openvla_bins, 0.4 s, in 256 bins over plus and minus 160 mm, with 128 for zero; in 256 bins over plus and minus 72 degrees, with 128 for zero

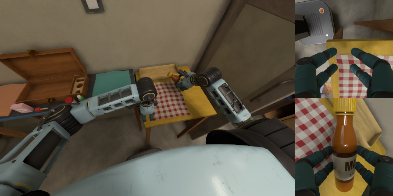R 209 -105 630, -23 -8 97, 47 -88 4, 36, tips 19 -25 130, 19 27 131, -19 27 131, -19 -26 131. L -4 88 541, 0 54 84, -16 -83 54, 25, tips 19 21 131, 19 -20 131, -19 -20 131, -19 20 131. Base. Camera 569, 0 -54 -84

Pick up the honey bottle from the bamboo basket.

104 162 119 106 134 94 49 128 128 128 128 128 128 128 128 128 128 128 128 128 128 128 128 128 128 58 128 128 128 128 128 128 128 128 128 128 128 128 128 128 128
